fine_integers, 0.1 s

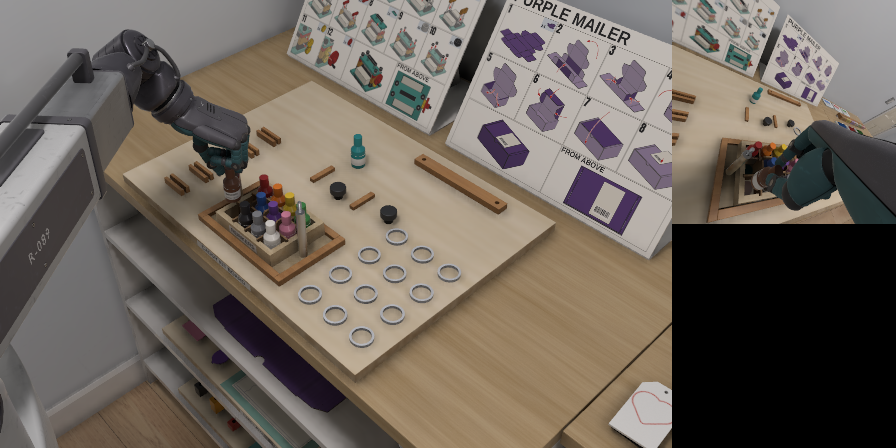R 462 483 140, 0 -1 -100, 95 -31 0, 0, tips 22 35 122, 21 62 122, 5 29 74, -9 31 82, -18 33 72. Base. Camera 232 -449 868, 30 68 -67, 91 -42 -3
46165,48328,14025,25373,18439,-142,0,2219,3529,12226,2129,6164,12249,513,2880,7419,-876,3108,8159,-1820,3312,7215,0,0,0

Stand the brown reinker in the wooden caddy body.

46158,48317,13594,25403,18462,-177,0,2261,3943,12086,2102,5722,12148,513,2859,7487,-896,3119,8129,-1831,3305,7242,1,-16,2
